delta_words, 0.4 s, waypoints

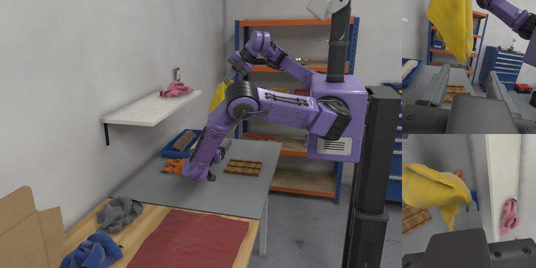R 94 252 1433, -64 74 20, -71 -67 22, 2. L 66 464 1279, 48 -17 86, 87 0 -49, 60. Base. Camera 732, -1 32 95, 100 3 0

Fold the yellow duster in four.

R left 1 tipleft 1 open 1 L right 20 up 10 away 40 tipaway 0 close 2 B501500500
